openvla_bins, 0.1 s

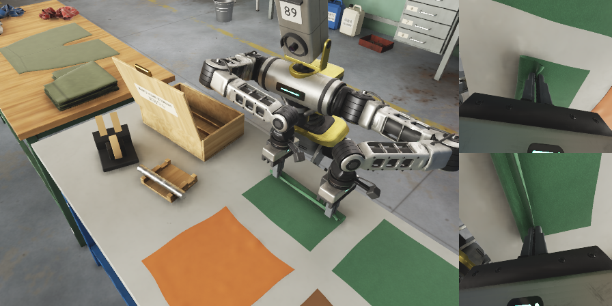R 152 62 1058, -1 75 66, -75 43 -50, 2. L 285 164 939, 0 75 66, -75 43 -49, 6. Base. Camera 780, 0 -76 -66

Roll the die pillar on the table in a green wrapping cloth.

127 130 128 128 128 128 11 127 130 128 128 128 128 11 128 128 128
